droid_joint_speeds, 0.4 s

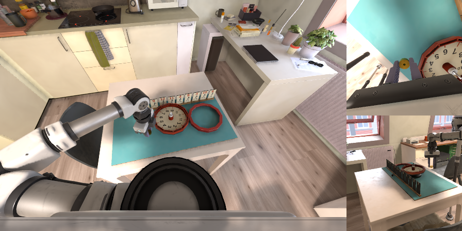R joints -90 95 96 137 91 82 -123, 542 122 872, 0 0 -100, 97 -23 0, 26. Torso joints 638. Base. Head 0 54. Camera 243 0 1419, 59 0 -81, 0 -100 0

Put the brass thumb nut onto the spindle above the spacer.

[0.87, 0.05, -0.15, -0.50, -0.18, 0.10, -1.08, 1.00, 0.003, 0.000, 0.000, 0.000, 0.00, 0.00]
